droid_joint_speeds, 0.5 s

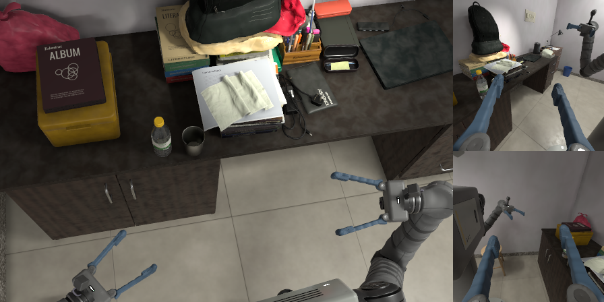R joints 20 26 42 138 -94 118 -65, 300 -227 1227, 20 98 -7, 96 -18 23, 124. L joints -15 24 53 140 -96 103 -75, 320 282 1112, 53 -84 -13, -85 -52 -11, 102. Camera -16 195 2355, 41 -15 -90, -23 -97 5

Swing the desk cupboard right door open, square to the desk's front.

[0.00, 0.00, 0.00, 0.00, 0.00, 0.00, 0.00, 0.00, -0.08, -0.22, -0.43, -0.21, -0.56, -0.34, -0.08, 0.26]
